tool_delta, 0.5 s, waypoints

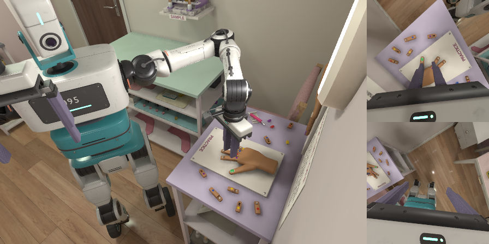R -321 317 291, 0 100 0, -95 0 -33, 128. L 114 618 489, 1 100 0, -46 0 89, 27. Base. Camera 739, -6 69 72, 100 9 0

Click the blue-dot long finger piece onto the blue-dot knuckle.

R500500500500500500500 L569438517500500391500 B500500500
